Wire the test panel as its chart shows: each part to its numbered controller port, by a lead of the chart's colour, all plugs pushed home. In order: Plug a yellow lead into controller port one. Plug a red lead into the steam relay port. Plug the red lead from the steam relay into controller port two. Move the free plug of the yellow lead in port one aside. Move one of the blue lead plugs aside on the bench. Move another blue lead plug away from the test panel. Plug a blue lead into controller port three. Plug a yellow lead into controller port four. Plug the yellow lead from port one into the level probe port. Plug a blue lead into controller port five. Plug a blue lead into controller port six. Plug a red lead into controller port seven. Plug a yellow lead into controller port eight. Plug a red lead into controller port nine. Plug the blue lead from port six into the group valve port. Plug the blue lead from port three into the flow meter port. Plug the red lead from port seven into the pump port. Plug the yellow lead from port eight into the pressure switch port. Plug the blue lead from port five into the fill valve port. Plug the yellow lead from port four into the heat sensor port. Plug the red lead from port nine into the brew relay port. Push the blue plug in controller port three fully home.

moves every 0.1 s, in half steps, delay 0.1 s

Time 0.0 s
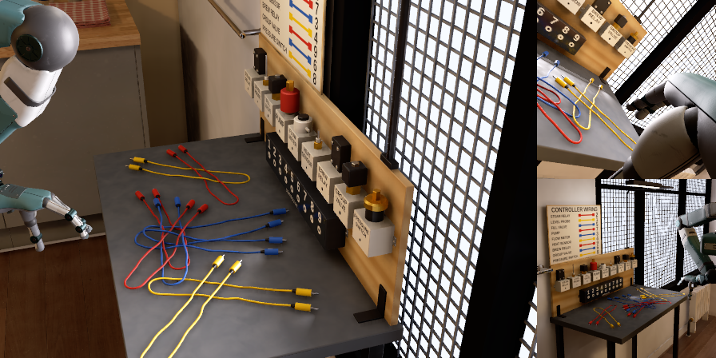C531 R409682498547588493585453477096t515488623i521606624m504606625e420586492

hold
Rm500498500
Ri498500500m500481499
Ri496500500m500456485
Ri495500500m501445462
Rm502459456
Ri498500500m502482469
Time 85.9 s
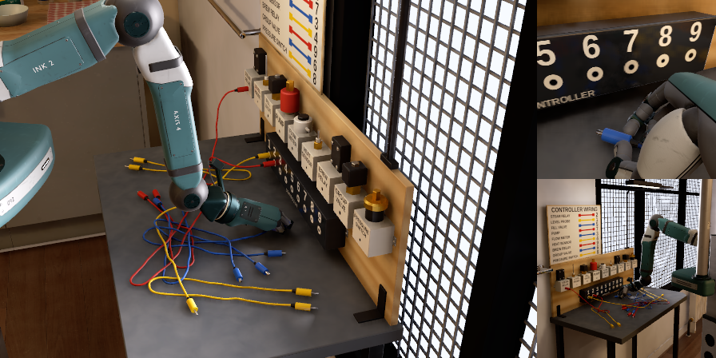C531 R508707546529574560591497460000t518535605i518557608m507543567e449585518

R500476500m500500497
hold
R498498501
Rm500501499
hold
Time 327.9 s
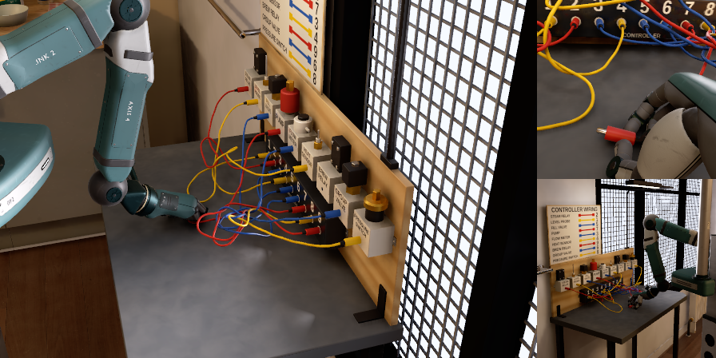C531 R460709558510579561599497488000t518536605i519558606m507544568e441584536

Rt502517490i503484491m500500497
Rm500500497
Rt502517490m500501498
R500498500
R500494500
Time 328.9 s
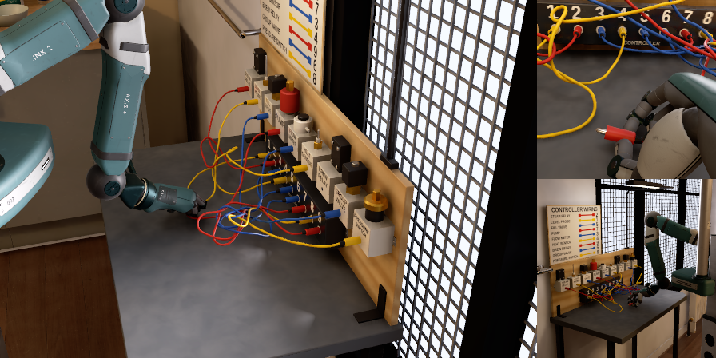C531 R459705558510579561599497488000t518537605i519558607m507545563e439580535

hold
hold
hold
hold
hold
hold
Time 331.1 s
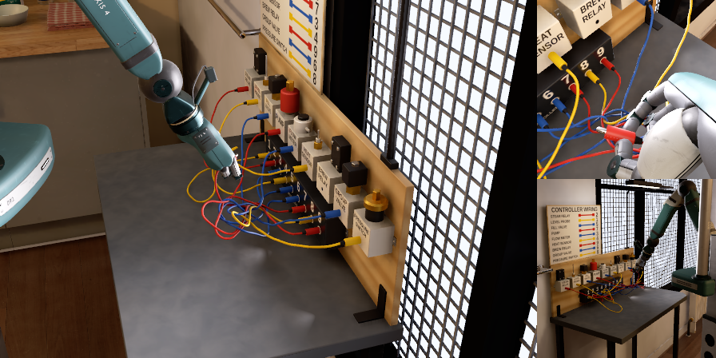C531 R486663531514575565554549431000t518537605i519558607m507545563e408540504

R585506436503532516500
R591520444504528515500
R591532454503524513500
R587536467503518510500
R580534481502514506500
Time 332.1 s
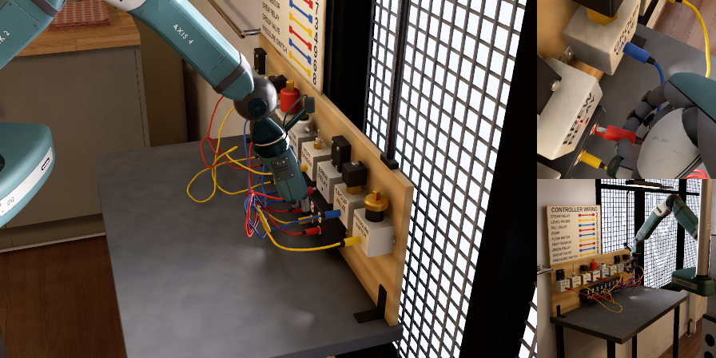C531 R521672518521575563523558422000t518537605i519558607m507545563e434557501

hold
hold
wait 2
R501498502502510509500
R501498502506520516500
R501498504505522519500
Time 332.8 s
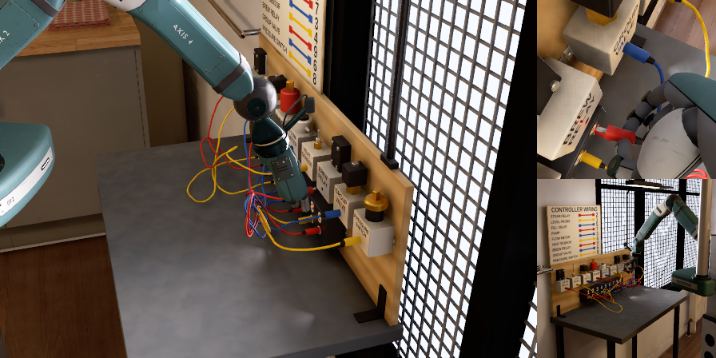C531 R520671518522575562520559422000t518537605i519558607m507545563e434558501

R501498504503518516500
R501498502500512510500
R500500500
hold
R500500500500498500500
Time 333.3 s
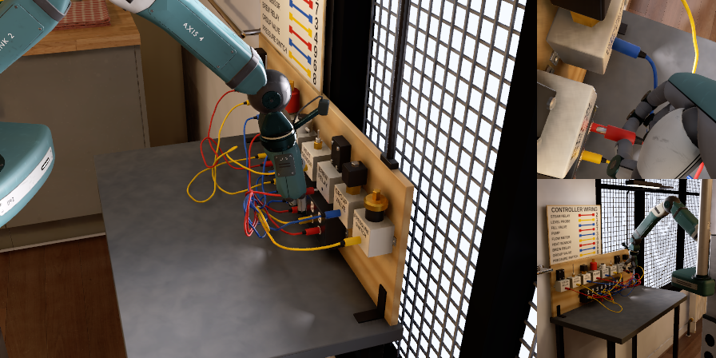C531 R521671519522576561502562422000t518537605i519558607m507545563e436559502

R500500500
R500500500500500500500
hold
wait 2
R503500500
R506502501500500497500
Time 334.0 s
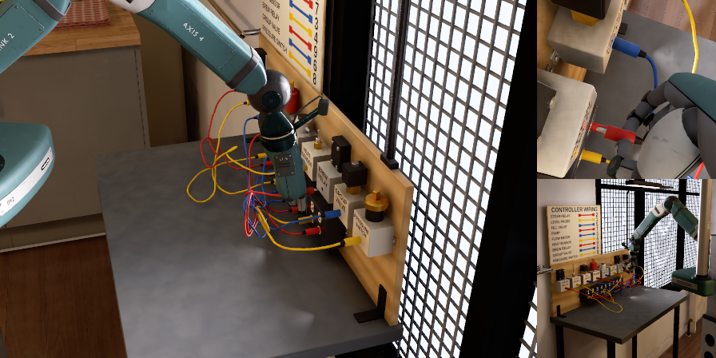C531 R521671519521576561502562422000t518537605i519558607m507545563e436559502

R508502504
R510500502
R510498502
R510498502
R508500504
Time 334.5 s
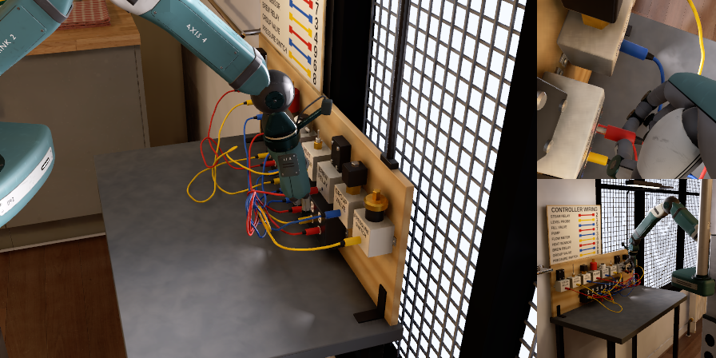C531 R523671520522576562503563422000t518537605i519558607m507545563e437560502

R507500502
R510500502500496497500
R513498503499494496500
R513498503499494496500
R515498503499496496500
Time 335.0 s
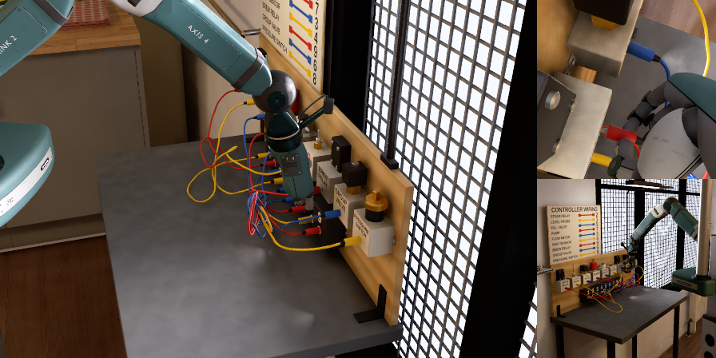C531 R524671520522575562506562422000t517537605i519558607m507545563e437561503

R517498504
R518498506500498497500
R518498506
R517500504i503483489
hold
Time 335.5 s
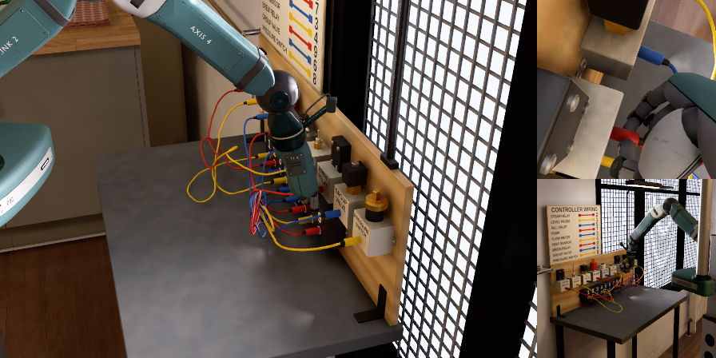C531 R526671521522575562508562422000t516538604i519558607m507545563e438562503

hold
R506500501500502503500
R500500500501504504500
R500500500
hold
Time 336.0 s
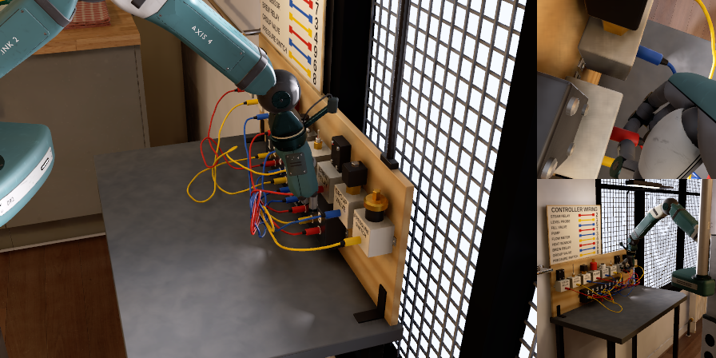C531 R526671521523575562505562422000t516538605i518558607m507545563e438562503

hold
R500500500t503508496i502491495
Rt499500500i500499500
Rt500498500i500502500
R499498498t499496502i499504500
R491484489501502502500t500490500i499510499m500499503
R482464481500504500500t500487501i498513500m500498507
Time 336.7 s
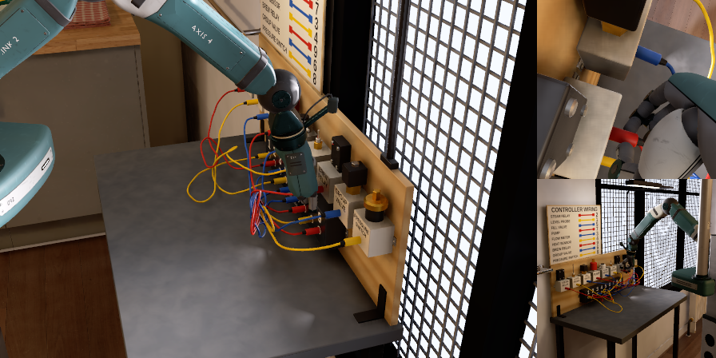C531 R526671520522575562505562422005t515534606i518562607m507545563e438562503

R461440480499498496500t501491501i499509500m500498507
R438426491498488491500t501496501i499503501m500500506
R412424518494472484500t501499500m499500505
R396432547494460479500
R396444572492452478500m500500502
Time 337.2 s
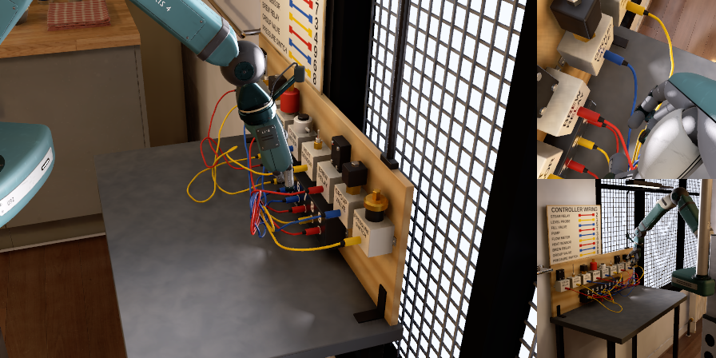C531 R511655520522575563520560422020t516523606i517572608m506543573e423548501

R406454585492450478500
R421462583494454479500
R433468576494462484500
R447476562497470490500
R463484546498478491500
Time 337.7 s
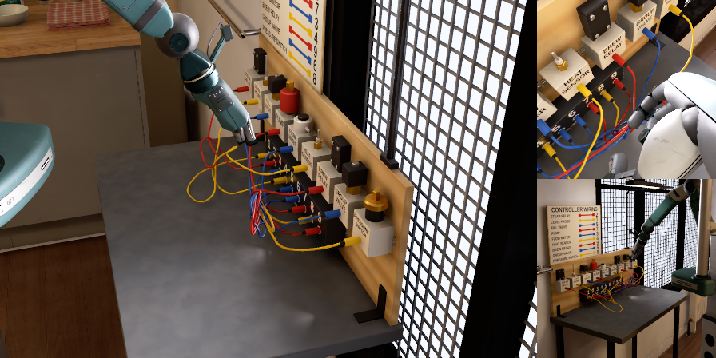C531 R489644537511575565557549434020t517523606i517571608m506543574e400537502

R479492528499488496500
hold
hold
hold
hold
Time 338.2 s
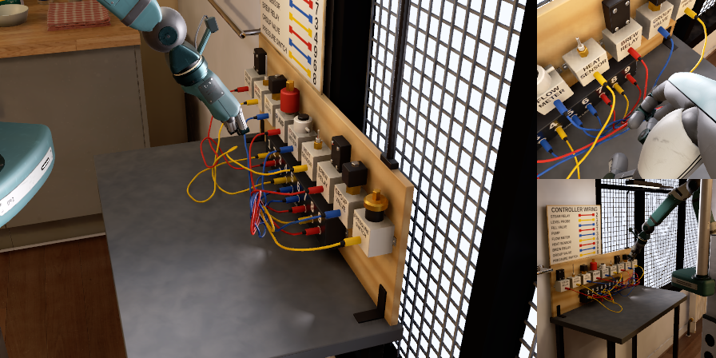C531 R486643542508575565563547438020t517523606i517571608m506543574e395535502

hold
R500504503493482495500t501512500i502488500
R499508506483464488500
R496512508473444483500i501490500
R495514509465430479500i500498499
R492518512458418475500t500497499i501496498m500500499
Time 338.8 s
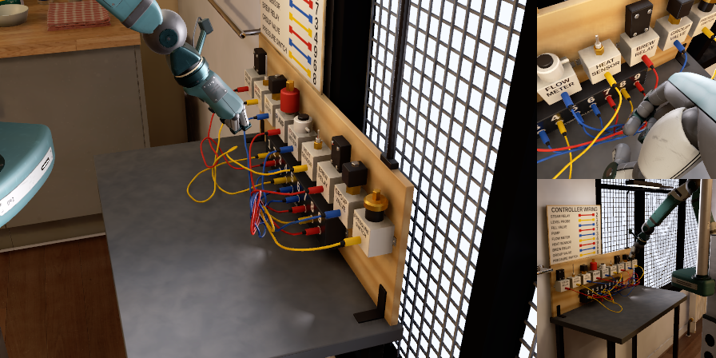C531 R485644543500582558579536450003t518533606i518560608m506543574e396536503

R491520515456412471500t500496500i500499500m500500501
R489520515452412470500t500500501m500500501
R487520516451410468500t500503501
R484522515449410467500t500503500i500499500
R483522517449412467500t501507496i502492496m500500498
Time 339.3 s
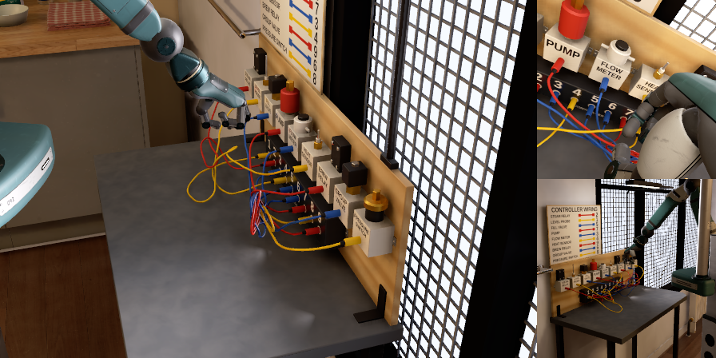C531 R482650544494598517599504513003t518533607i518559608m507543575e398537505

R483524517448414465500t500501500i500499500m499500500
R481526515447414463500i500502501
R483530517447416461500i499504502m500500501
R484536518447418458500
R487546521447422458500
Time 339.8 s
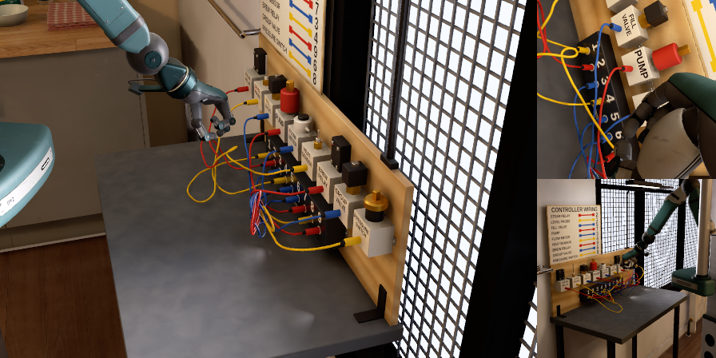C531 R480656546530593478561499579000t518536607i519558608m506543574e400537508

R491552523448424455500
R493558524449428454500
R496560524448432452500
R499562524449434451500
R499562524448438449500
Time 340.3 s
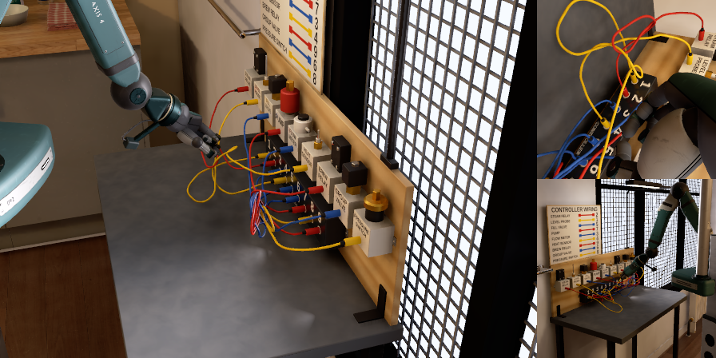C531 R480668551578559478506528596000t518535607i519558608m506543574e411545518

R502562522451444450500
R506560521455452452500
R515554519466464458500
R522546521475474466500
R528538521485484476500
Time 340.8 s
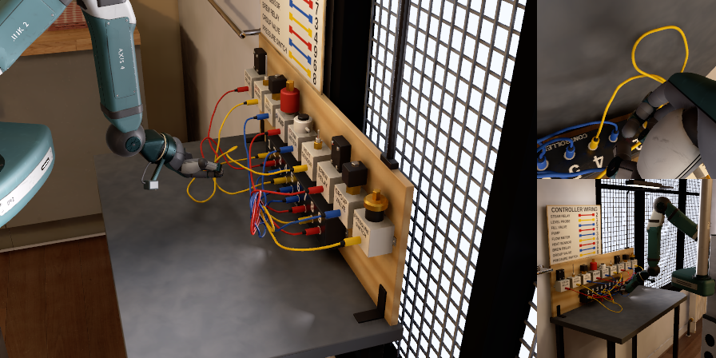C531 R482682558599516504486565575000t518535607i519558608m506543574e428563532

R532530523492490484500
R536522528495494491500
R537516532495496494500
R538510536495494497500
R536510538495494497500
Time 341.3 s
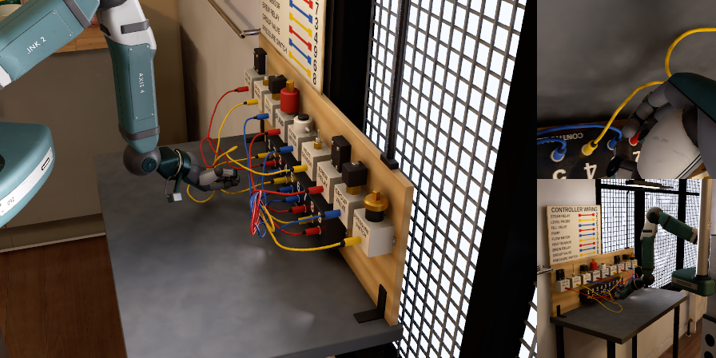C531 R491689565599503512490573567000t518535607i519558608m506543574e435575537

R532512539492492496500
R526514538491490495500
R525514537489490493500
R524516532491492495500
R523512525493494495500
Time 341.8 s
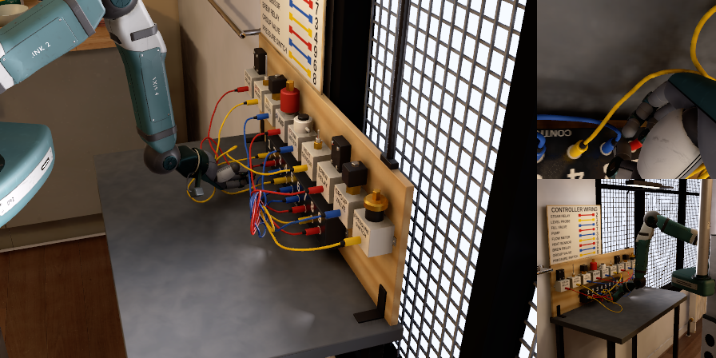C531 R498692575598499519489579561000t518535607i519558608m506543574e436580540

R521506516496498498500
R514502507
R507500502
R500500500
hold
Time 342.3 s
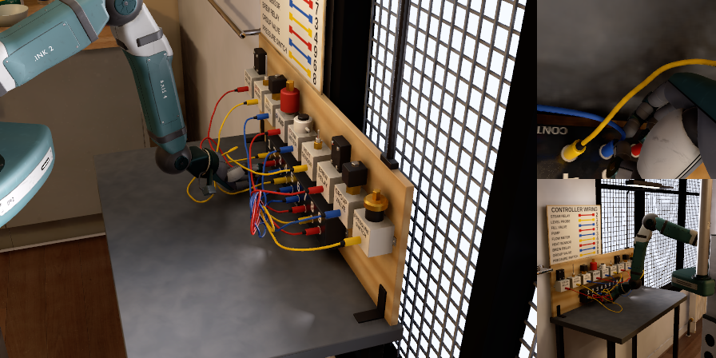C531 R503693579598498521489581558000t518535607i519558608m506543574e437583541

hold
R504498502
R508498504
R511498504
R511498504
R511498504
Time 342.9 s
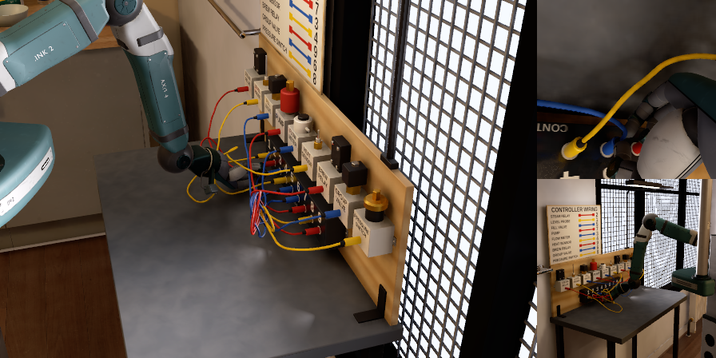C531 R504693579598498521489581558000t518535607i519558608m506543574e437583541

R508500504
R505500503
R505500503
Ri499502501
Ri499502502
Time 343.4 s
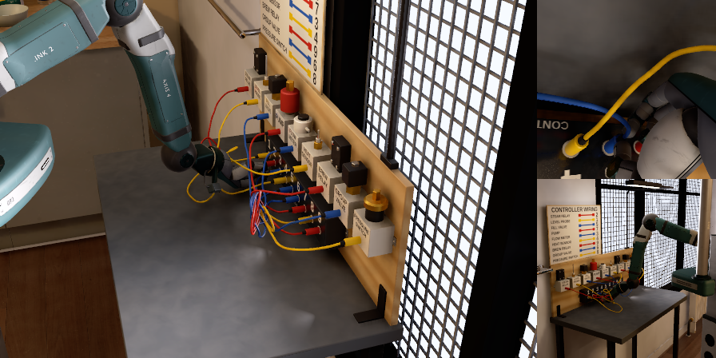C531 R506693580598498521489581558000t518535607i519557606m506543574e437583541

R500498500i499503502
R495498497i499503503
R491500495
R486500493
R491500495i500499499
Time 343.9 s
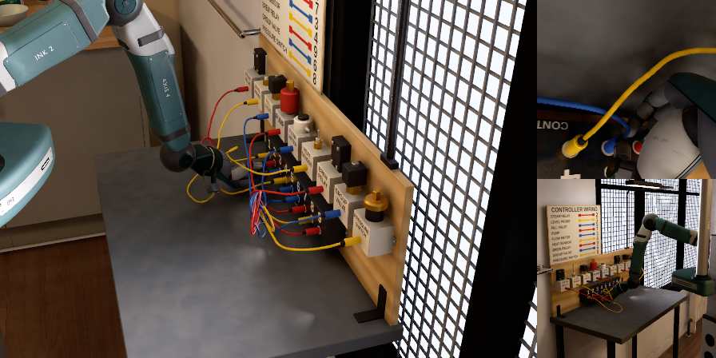C531 R505693580598498521489581558001t518535607i518559609m506543574e437583541

hold
hold
hold
R506500501t500504500i501495500
R510500502
R508500504i501495500
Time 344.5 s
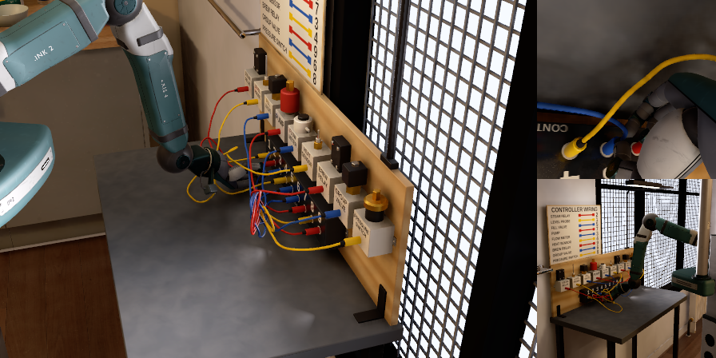C531 R504693579598498521489581558000t518536607i518558608m506543574e437583541

Rt500499500i500500499
Rt500503498i500496498m500500499
R504498502m500500498
R505498503i501495498m500500497
R508498504i501496498
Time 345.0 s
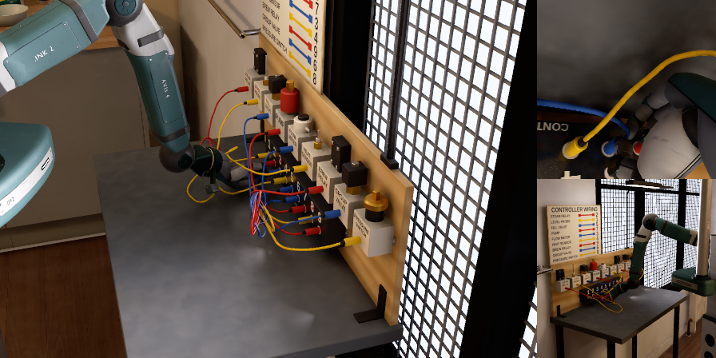C531 R505693580598498521489581558000t518538606i519555608m506543573e437583541

R511498504i501495498m500500498
R512498505t501505498
R512498505i501495498m500500498
R512498505
Rt501507497i501493497
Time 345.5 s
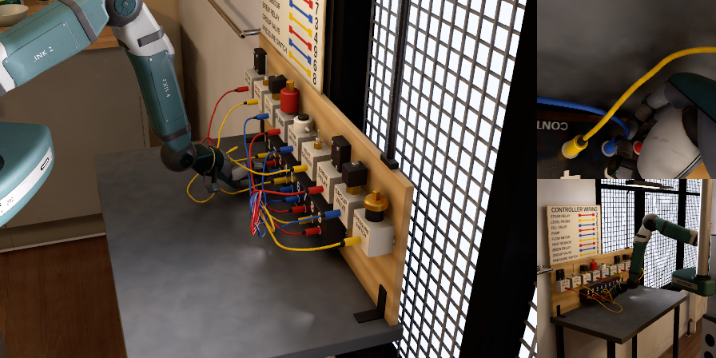C531 R505693580598498521489581558000t518537606i519555607m506543570e437583541

R511498504
hold
Rt501508496i501492496m500500499
hold
R509498505t502510496i502491496m500500498
R508498506
R509498508t502511495i502490495
R509498508
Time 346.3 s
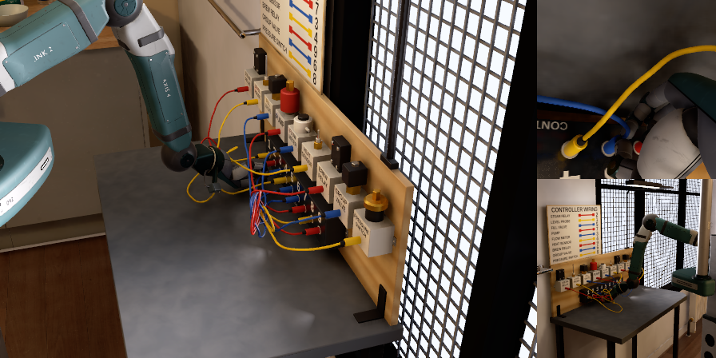C531 R506693581598498521489581558000t518537606i520555607m507543568e437584541

Rt501512494i501489494m500501499
hold
Rt502513493i503488493
hold
hold
R508498506t502514492i503487492m500500499
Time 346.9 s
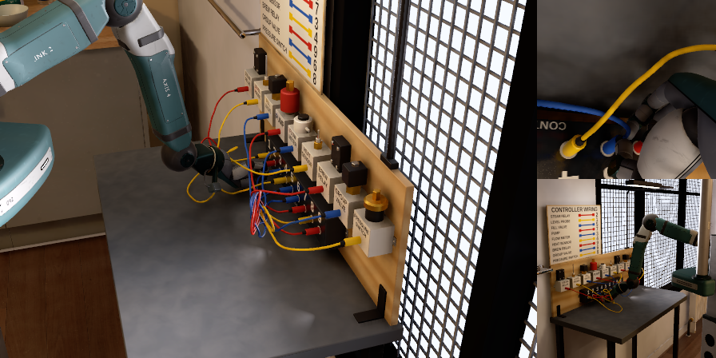C531 R506693581598498521489581558000t518537606i519555607m507544566e437584541

R508498509
R505498506t502515491i503486491m500500499
R503498503
R501498502t502516491i503485491m500500499
Rt502517490i503484490
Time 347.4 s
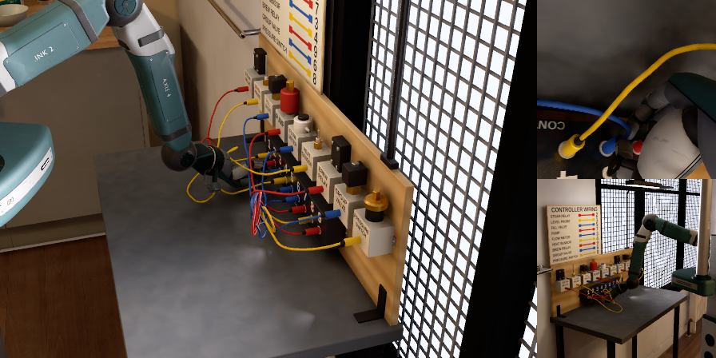C531 R505693581598498521489581558000t517537606i519555607m507544565e437584541

hold
Rt503518489i504483489m500500499
hold
R503498500t502513492i502489492m500500501
Rt501503497i500499497m500500504
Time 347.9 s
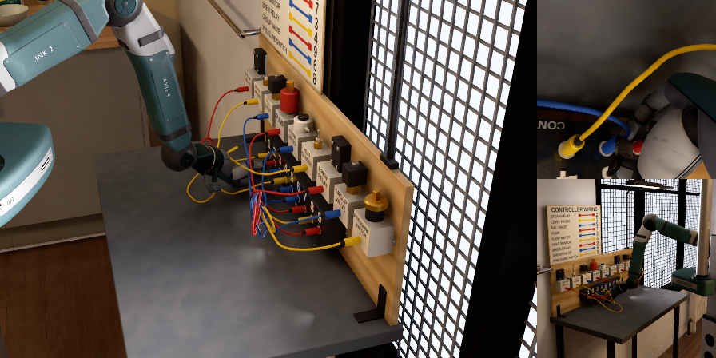C531 R505693581598498522489581558000t517537606i519554608m507544564e437583541

Rt500495501i499507500m500499509
Rt500493502i498508500
Rt500492503i498509502m500500505
Rt500497500i499505501m500500502
Ri500501500
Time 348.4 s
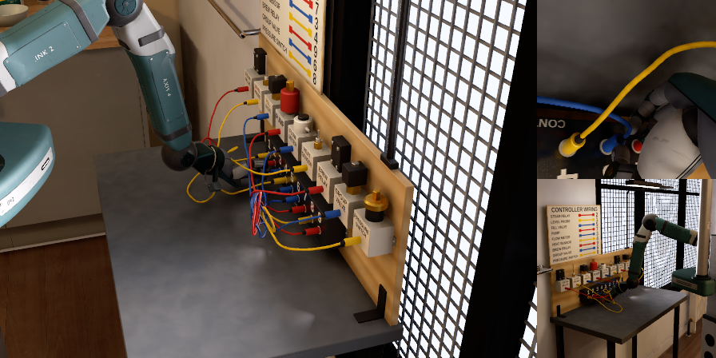C531 R506693581598498521489581558008t517531608i518563608m507544573e437583541

Ri500499500
R499500498
R499500496i500499500
R495500494
R491500492
R484500490
R481500490
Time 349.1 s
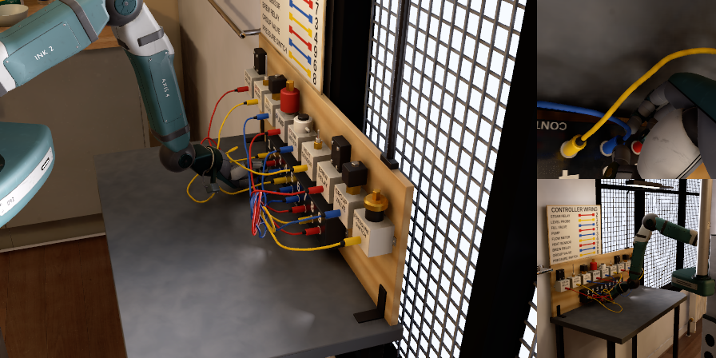C531 R504693580598498521489581558007t517531607i518563608m507543574e437583541

R486500493
hold
hold
hold
R485496489501502502500
R473494476505504503500
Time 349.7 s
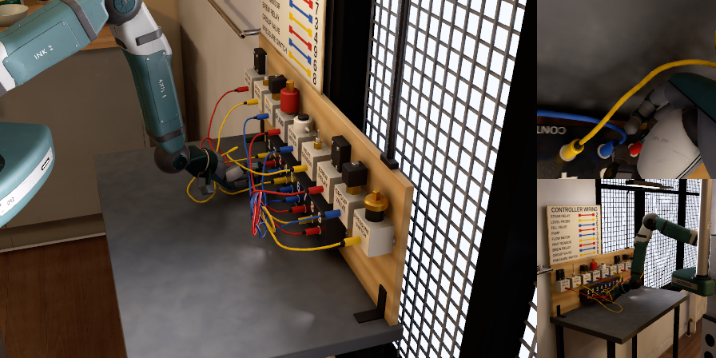C531 R502693579598498522489581558007t517531607i518563608m507543574e437583541

R466490465509508505500
R471486459511510507500
R472486456511510507500
R468488454509510505500
R462490456508508504500
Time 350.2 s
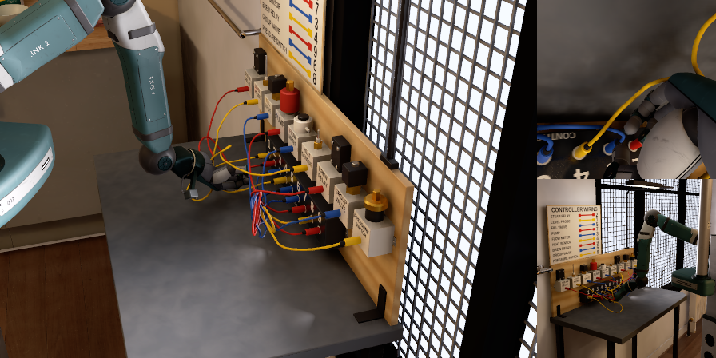C531 R495691570599502515489576564007t517531607i518563608m507543574e435578539

R459488459508506504500
R457482463505506506500
R458474467504504507500
R462470472503504510500
R467472478502504512500
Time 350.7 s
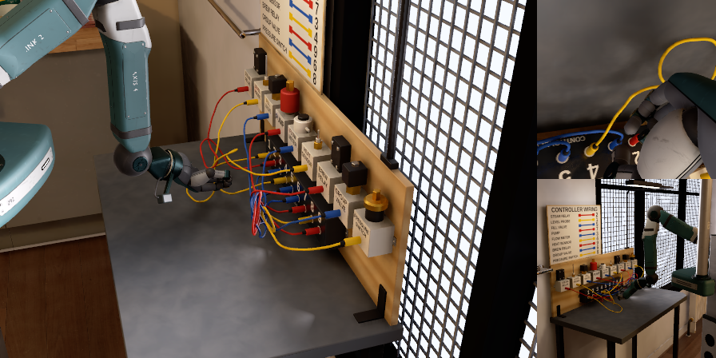C531 R484687560599506510489572569007t517531607i518563608m507543574e433571536

R480482488
hold
R500500497
R502500499
hold
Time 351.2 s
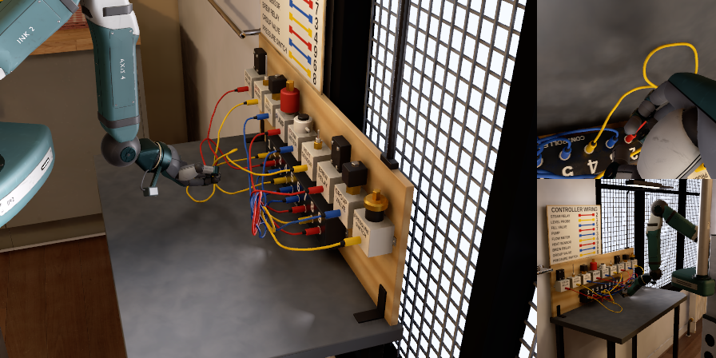C531 R480683557599511508486570570007t517531607i518563608m507543574e429566533

hold
R493474495499502511500t499488501i499512500
R485444491495506522500t498487501i498514500
R481412487495510532500t498489501
R483396483494514536500t499495499
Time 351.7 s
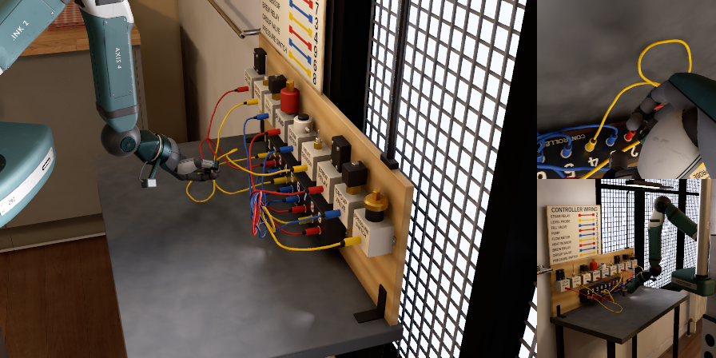C531 R479678556598518506482570569020t517522608i517572608m507543574e424558530

R492394481497516534500
R500400482498518530500
R506420485501516523500
R507442489500512516500
R506470495499508508500
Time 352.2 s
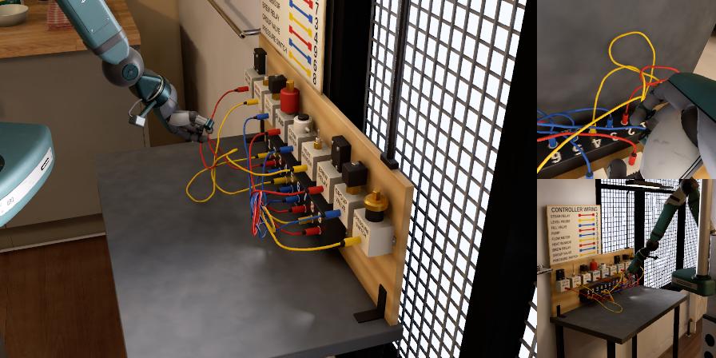C531 R476655552590543493473566570027t516518607i516577608m507543574e398537511

R503488497
hold
R502500499
R502500499500500500500
hold
hold
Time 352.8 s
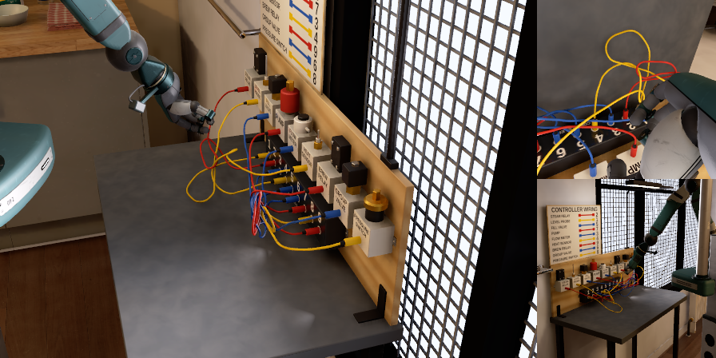C531 R477651551588547490473565571027t516518607i516577608m507543574e394536509

hold
hold
hold
hold
hold
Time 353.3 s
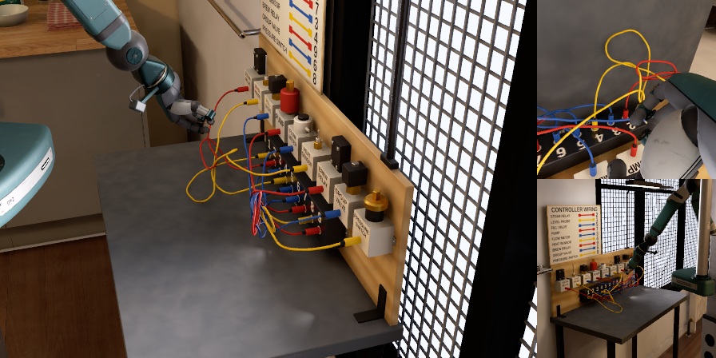C531 R477651551588547490473566571027t516518607i516577608m507543574e394536509

hold
hold
hold
hold
hold
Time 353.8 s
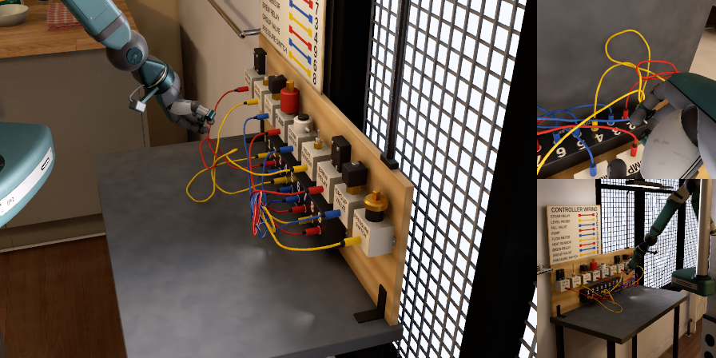C531 R477651551588547490473566571027t516518607i516577608m507543574e394536509

done
